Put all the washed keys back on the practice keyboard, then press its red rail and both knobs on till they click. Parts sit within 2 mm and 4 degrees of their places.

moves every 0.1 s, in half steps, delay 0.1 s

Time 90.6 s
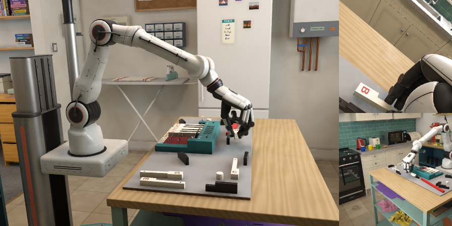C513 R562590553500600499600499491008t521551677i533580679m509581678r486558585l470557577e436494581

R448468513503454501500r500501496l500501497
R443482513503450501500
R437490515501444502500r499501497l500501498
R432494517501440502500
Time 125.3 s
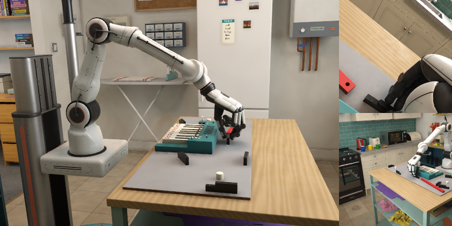C513 R559599565500600500598500480008t521551678i534581679m509581679r486557594l470556585e434493585

Rt501506497i499498498m500498498r500500499l500500499
Rt501511496i499496498m500497497r500500496l500500496
R497496499t501512496m500495497l501500496
R497478499t501511497i499495498m499495498r500500496l501501496
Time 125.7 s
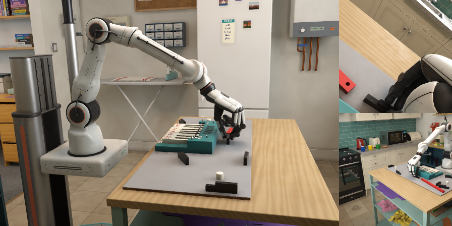C513 R559599565500600500598500480007t521552677i534581678m509581678r486557591l470556582e434493585

R497458502500504500500t501510497i499494498r500500496l501501496
R491432508499514498500r500500496
R480418518500524500500m500495498r500501496l500501497
R471430526500534500500r500501496l500501497
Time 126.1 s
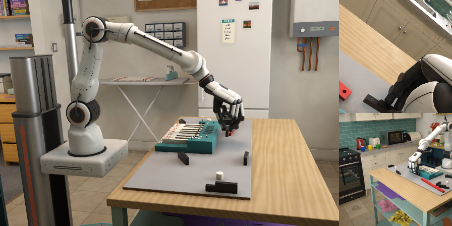C513 R557586567501600500596499471007t521552677i534580678m509581678r486557586l470557578e427490588

R466458530499540503500
R463476532499544503500r499501496l500501497
R459484537499552503500
R454490542498558501500
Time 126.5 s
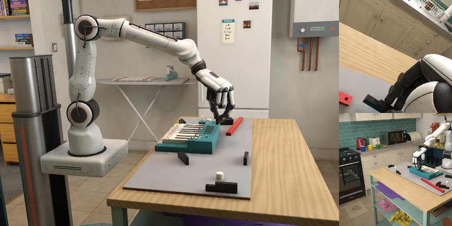C513 R549579574501600501580500440007t521552677i534580678m509581678r486558581l469559574e420489591

R452496545498562501500r500502498l500501498
R451498543499562503500
R451500543500562504500
R450502546501562506500r499502499
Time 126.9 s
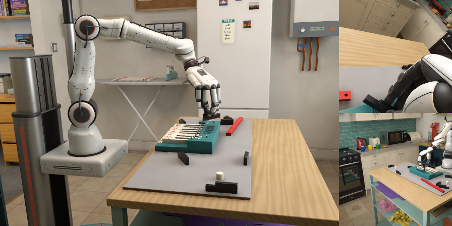C513 R538578584502600500542499409007t521552677i534580678m509581678r486560580l469560572e420489593

R450504546501562506500
R451506543500562504500
R451514543500562504500
R454520542503558505500
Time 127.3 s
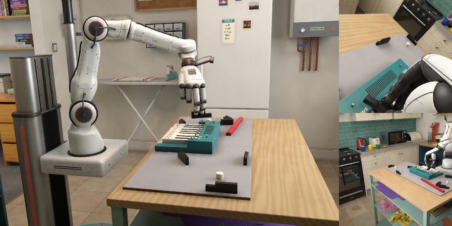C513 R527580593502600499495499400007t521552677i534580678m509581678r485561579l469560572e428491598

R469528527503538505500
R482530512500520504500
R491520505502508503500
hold
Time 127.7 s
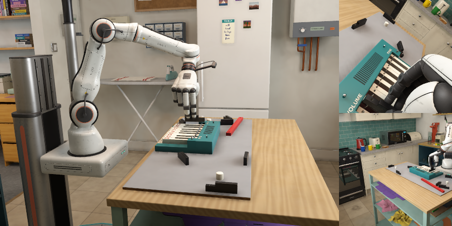C513 R523585598501600500476500403007t521552677i534580678m509581678r485561579l469560572e433492600

R497500499501500502500
hold
hold
R497504499498502501500
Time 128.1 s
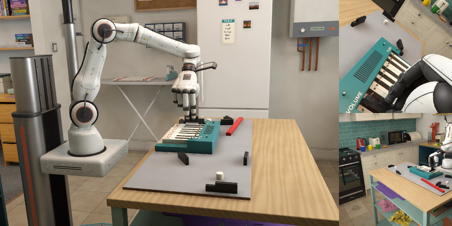C513 R523585598500600500476500403007t521552677i534580678m509581678r485561579l469560572e433493600

R498510501
R500516500498502501500
R499516498
R497516499
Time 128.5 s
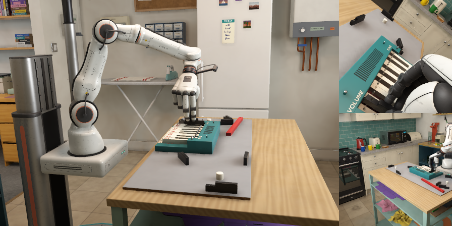C513 R523588598499600498474498403007t521552677i534580678m509581678r485561579l469560572e435493601

R496516497
R496516497
R499514498t501508498i499496499m500496499
R497508499t501503499i500499499m500499499
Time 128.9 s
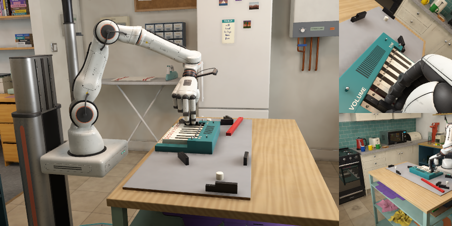C513 R523592598499600498474498403007t521552676i534580678m509581678r485561579l469560572e436494601

Rt500499500i500501500m500501500
Rt500498500i500501500
Rt500497500i500501500m500502500
Rt500497500i500502500m500502500
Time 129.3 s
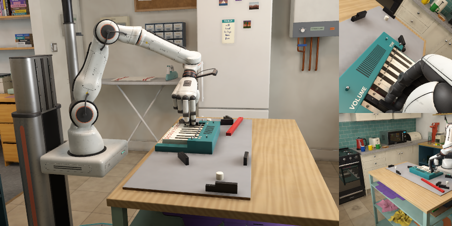C513 R523592598499600499474499403010t521551676i534582678m509583678r485561579l469560572e436494601

Rt500495501i500503500m500503500
Rt500495501
Rt500494501
Rt500494501
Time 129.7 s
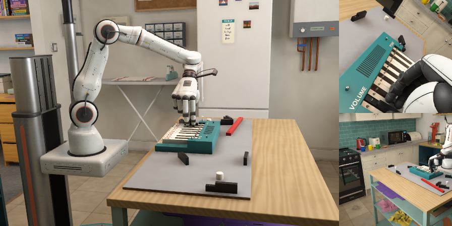C513 R523592598499600499474499403014t521550676i534585678m509586678r485561579l469560572e436494601

Rt500494501r501500500l499500500
R499502498t500498501r501499501l499499501
Rt500501500
Rt500503500
Ri500501500r499500501l501500501
